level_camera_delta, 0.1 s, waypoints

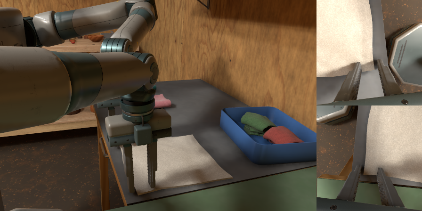R -26 381 511, 5 100 2, 95 -5 32, 37. L -91 380 709, 5 100 2, -95 5 -32, 37. Base. Camera 1203, 1 35 94, 100 -3 0

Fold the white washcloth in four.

R501509500500500500500 L500510499500500500500 B500500500
